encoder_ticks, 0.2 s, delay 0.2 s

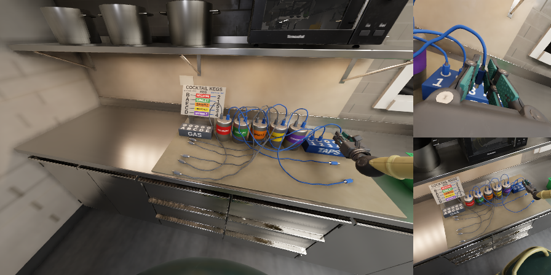R joints 146 56 -5 105 -37 46 156, 833 -634 159, 99 -12 -6, -11 -99 8, 18. Torso joints 660. Base. Camera 136 10 604, 80 10 -60, 13 -99 0
3712,2689,1989,3241,1629,2571,3818,18,660,0,0,2048

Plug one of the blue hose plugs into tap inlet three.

3552,2781,2210,3143,1551,2512,3835,0,661,0,0,2048
